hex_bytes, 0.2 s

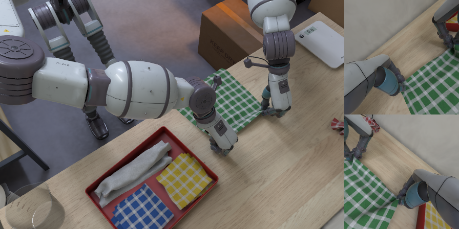R 145 912 416, -8 99 12, 71 14 -69, 0, tips 19 52 153, 30 63 155, 7 62 153. L 333 912 545, -8 99 11, -43 -14 89, 0, tips 20 -49 153, 30 -63 155, 5 -60 153. Base. Camera 1790, 0 87 50, 100 0 0

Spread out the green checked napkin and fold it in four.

7CC93D7E4800800800FFF8008008008008008008008008007CD6BF7DD800800800FFF800800800800800800800800800800800800
